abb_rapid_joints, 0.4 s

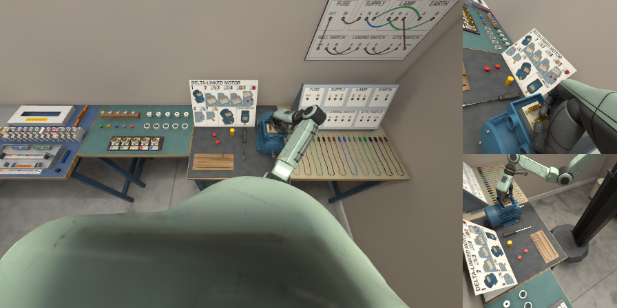R joints 16 29 80 36 -90 -59, 701 -40 188, 4 5 -100, 65 76 6, 4, tips 22 39 128, 24 73 131, 8 52 90, -13 48 79. Torso joints 752. Base. Camera 93 20 914, 46 15 -88, 31 -95 0
MoveAbsJ [16.0,29.5,80.1,36.2,-89.8,-59.0], vmax, fine, tool0;
g_MoveTo 4.3;
Set_thumb [22.3,39.2,128.2];
Set_index [23.8,73.2,130.7];
Set_middle [8.0,52.0,89.7];
Set_ring [-13.5,48.2,79.4];
Set_torso [751.7];
Set_base [0.0,0.0,0.0];

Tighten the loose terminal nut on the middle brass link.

MoveAbsJ [16.6,22.9,88.7,35.9,-81.0,-49.1], vmax, fine, tool0;
g_MoveTo 3.4;
Set_thumb [22.2,39.3,128.2];
Set_index [24.1,73.3,130.6];
Set_middle [8.0,52.1,89.4];
Set_ring [-13.5,48.2,79.1];
